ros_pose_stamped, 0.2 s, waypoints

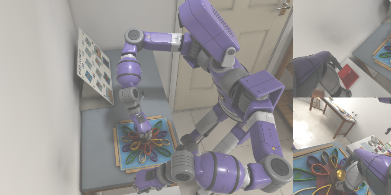R 448 -17 67, 1 0 -100, -14 99 0, 19, tips 14 23 124, 15 70 126, 7 44 63, -10 42 56. L 578 283 221, 0 1 -100, -87 50 0, 41, tips 15 -8 124, 15 -85 125, 6 -43 74, -10 -41 66. Base. Camera 742 635 1106, -29 -61 -74, -90 43 -1
right_pose: {position: {x: 0.4483, y: -0.0167, z: 0.0666}, orientation: {x: -0.069, y: 0.998, z: -0.001, w: 0.003}}
right_gripper: {position: 0.0191}
right_thumb: {thumb_x: 0.0140, thumb_y: 0.0233, thumb_z: 0.1241}
right_index: {index_x: 0.0150, index_y: 0.0703, index_z: 0.1256}
right_middle: {middle_x: 0.0066, middle_y: 0.0444, middle_z: 0.0634}
right_ring: {ring_x: -0.0100, ring_y: 0.0419, ring_z: 0.0560}
left_pose: {position: {x: 0.5784, y: 0.2828, z: 0.2211}, orientation: {x: -0.500, y: 0.866, z: 0.001, w: 0.003}}
left_gripper: {position: 0.0406}
left_thumb: {thumb_x: 0.0149, thumb_y: -0.0085, thumb_z: 0.1242}
left_index: {index_x: 0.0148, index_y: -0.0848, index_z: 0.1255}
left_middle: {middle_x: 0.0061, middle_y: -0.0434, middle_z: 0.0744}
left_ring: {ring_x: -0.0097, ring_y: -0.0405, ring_z: 0.0656}
base: {forward: 0.0000, left: 0.0000, turn_left: 0.000}

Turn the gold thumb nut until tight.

right_pose: {position: {x: 0.4485, y: -0.0160, z: 0.0673}, orientation: {x: -0.240, y: 0.971, z: 0.000, w: 0.003}}
right_gripper: {position: 0.0247}
right_thumb: {thumb_x: 0.0141, thumb_y: 0.0192, thumb_z: 0.1241}
right_index: {index_x: 0.0149, index_y: 0.0748, index_z: 0.1256}
right_middle: {middle_x: 0.0066, middle_y: 0.0439, middle_z: 0.0696}
right_ring: {ring_x: -0.0100, ring_y: 0.0404, ring_z: 0.0621}
left_pose: {position: {x: 0.5783, y: 0.2834, z: 0.2210}, orientation: {x: -0.501, y: 0.866, z: 0.001, w: 0.003}}
left_gripper: {position: 0.0405}
left_thumb: {thumb_x: 0.0149, thumb_y: -0.0086, thumb_z: 0.1242}
left_index: {index_x: 0.0148, index_y: -0.0846, index_z: 0.1255}
left_middle: {middle_x: 0.0061, middle_y: -0.0434, middle_z: 0.0745}
left_ring: {ring_x: -0.0096, ring_y: -0.0405, ring_z: 0.0655}
